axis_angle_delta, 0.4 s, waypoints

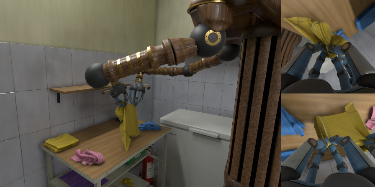R 722 -152 273, 0 26 -97, 71 68 18, 2, tips 0 -9 179, 16 0 180, 1 12 179, -15 0 179. L 722 -12 296, -1 -45 -89, 100 -1 -1, 5, tips 0 12 176, 14 -1 177, 1 -13 180, -14 -2 177. Base. Camera -88 898 592, 57 -80 -17, -81 -59 3

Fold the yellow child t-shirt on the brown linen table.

right position: 0.0 -0.1 0.1; rotation: -0.73 -0.65 -0.20 0.7; gripper: 0.0; thumb: 0.0 2.6 -1.9; index: -3.7 0.0 -2.7; middle: -0.1 -3.4 -2.6; ring: 3.5 -0.1 -2.5
left position: 0.0 0.1 0.3; rotation: -0.61 0.04 0.79 0.7; gripper: 0.0; thumb: 0.0 -1.9 -1.3; index: -3.2 0.1 -2.4; middle: -0.1 3.7 -2.9; ring: 3.2 0.2 -2.4
base: 0.0 0.0 0.0
